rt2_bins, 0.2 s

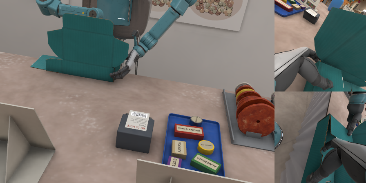R 414 -53 38, 0 -47 -88, 52 75 -40, 93, tips 16 -9 123, 21 92 127, 3 106 125. L 545 87 72, 12 -91 -39, -83 -31 47, 78, tips 17 2 124, 21 -91 126, 4 -91 125. Base. Camera 1910 324 747, -87 -6 -50, -14 98 12

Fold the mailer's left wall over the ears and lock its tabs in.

0 128 128 128 128 128 128 5 128 128 128 128 128 128 129 128 128 128 128 128 128 128 128 58 127 127 128 128 128 128 128 128 128 128 128 128
